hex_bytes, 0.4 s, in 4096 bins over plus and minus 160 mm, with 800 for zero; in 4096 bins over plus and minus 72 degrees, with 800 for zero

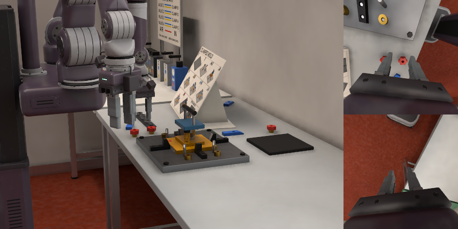R -122 341 1238, 0 100 0, 67 0 74, 34. L -118 506 1896, 1 100 0, -94 1 -34, 46. Base. Camera 592, 0 26 97, 100 1 0

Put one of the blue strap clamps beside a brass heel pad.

7FF804800800800800A3127577C8648028037F483C800800800
